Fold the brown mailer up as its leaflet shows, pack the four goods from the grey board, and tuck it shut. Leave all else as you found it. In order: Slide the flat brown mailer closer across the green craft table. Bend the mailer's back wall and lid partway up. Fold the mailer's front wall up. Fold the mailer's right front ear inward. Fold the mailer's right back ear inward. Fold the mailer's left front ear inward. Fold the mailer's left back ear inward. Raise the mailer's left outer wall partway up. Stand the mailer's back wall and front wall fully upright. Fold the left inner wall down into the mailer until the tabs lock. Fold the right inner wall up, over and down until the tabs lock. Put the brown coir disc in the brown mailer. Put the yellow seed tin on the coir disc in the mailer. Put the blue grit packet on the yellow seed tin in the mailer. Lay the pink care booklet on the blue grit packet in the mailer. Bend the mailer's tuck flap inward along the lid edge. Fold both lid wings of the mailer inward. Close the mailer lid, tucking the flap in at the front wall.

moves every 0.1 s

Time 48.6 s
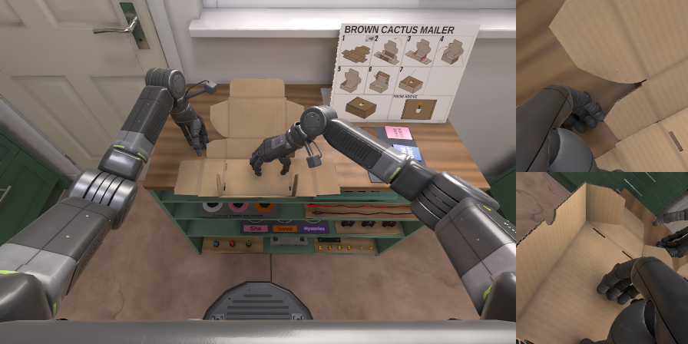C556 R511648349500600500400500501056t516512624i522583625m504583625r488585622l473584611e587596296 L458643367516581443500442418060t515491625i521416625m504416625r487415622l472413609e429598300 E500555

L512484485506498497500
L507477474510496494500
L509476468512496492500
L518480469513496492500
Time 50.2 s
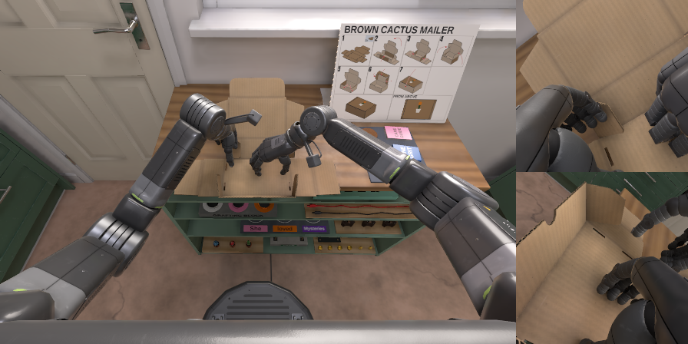C556 R511648349500600500400500501056t516512624i522583625m504583625r488585622l473584611e587596296 L482636357510598482500482402060t515491625i521417625m504416625r487415622l472413609e431614285 E500555

L509510507505501507500e497494508
L513516511507501511500i500499500e501493510
L510513509505501508500
L505499504i500498500
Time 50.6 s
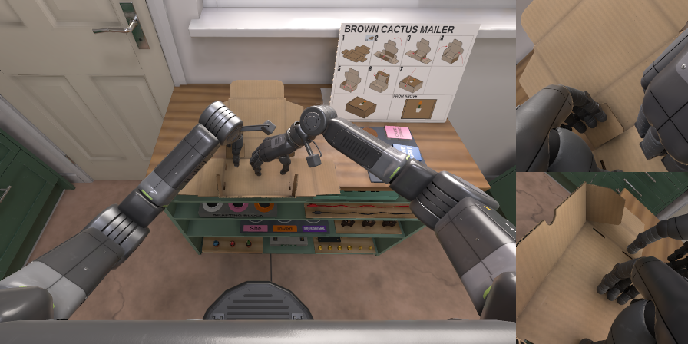C556 R511648349500600500400500501056t516512624i522583625m504583625r488585622l473584611e587596296 L485640360500599489500489401060t515491625i521417625m504416625r487415622l472413609e432612287 E500555

L500474498
L499457495501503499500
L497455491502509499500
L493468487503516498500i500500501
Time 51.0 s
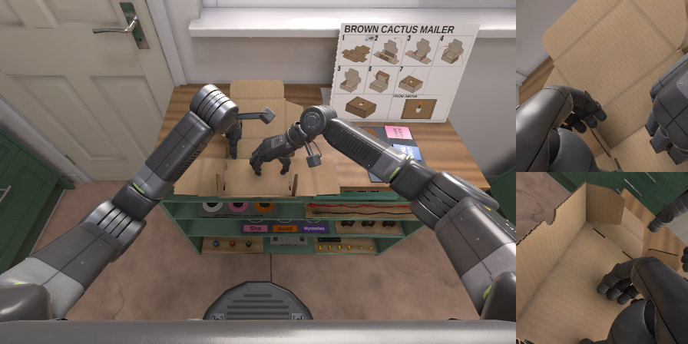C556 R511648349500600500400500501056t516512624i522583625m504583625r488585622l473584611e587596296 L485626357500600491493491401061t515491625i521415625m504416625r487415622l472413609e430609290 E500555

L489477482503520497500
L487485478504520497500i500501500
L486492475504520497500
L485497473503520497500
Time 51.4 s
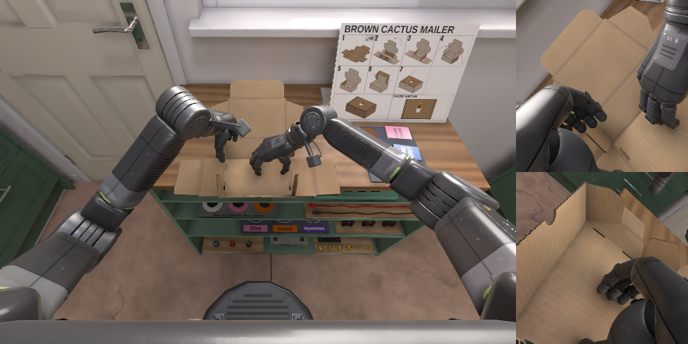C556 R511648349500600500400500501056t516512624i522583625m504583625r488585622l473584611e587596296 L480621349502600497467498406060t515491625i521416625m504416625r487415622l472413609e420610285 E500555

L484500473503521497500
L484501473503521497500
L484501473504520497500
L484501473504520497500
